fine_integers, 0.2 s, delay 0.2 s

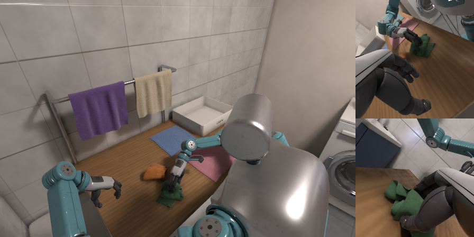R 421 45 26, -9 42 -90, -18 88 43, 41, tips 15 19 124, 21 76 125, 4 74 126. L 517 318 143, 0 1 -100, 18 98 1, 50, tips 15 -14 124, 21 -79 126, 4 -79 125. Base. Camera 30 456 762, 57 -64 -51, -75 -66 -1
42061,4521,2630,3010,-30034,-6854,4068,1539,1929,12390,2093,7571,12507,409,7423,12552,51693,31757,14286,-2825,-31250,-93,4998,1491,-1419,12429,2136,-7932,12551,368,-7902,12529,0,0,0

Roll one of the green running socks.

41995,4901,2215,2999,-29944,-7150,2890,1511,2446,12421,2092,6891,12521,410,6637,12523,51731,31780,14270,-2824,-31247,-89,5039,1478,-1386,12433,2134,-8011,12489,369,-7895,12533,-2,-3,0
